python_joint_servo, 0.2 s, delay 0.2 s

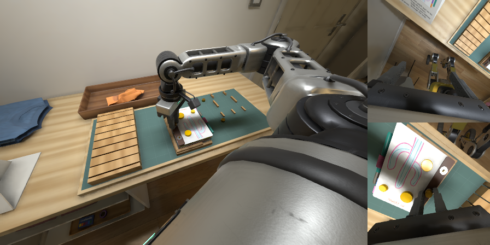R joints 87 62 -90 124 -92 89 -142, 357 -231 81, 0 0 -100, -40 91 0, 23. L joints 157 56 -115 111 135 -108 54, 298 248 363, 0 0 -100, 0 -100 0, 110. Torso joints 352. Base. Head -41 48. Camera 99 -52 424, 51 -45 -74, -66 -75 0
right.servo_j([1.517, 1.085, -1.567, 2.171, -1.611, 1.550, -2.472])
right.gripper.move(0.023)
left.servo_j([2.740, 0.975, -2.004, 1.935, 2.354, -1.884, 0.944])
left.gripper.move(0.110)
torso.move(0.352)
base.move(0.000, 0.000, 0.000)
head.move(-0.722, 0.830)

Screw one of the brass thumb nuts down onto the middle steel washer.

right.servo_j([1.517, 1.085, -1.567, 2.170, -1.611, 1.550, -2.472])
right.gripper.move(0.000)
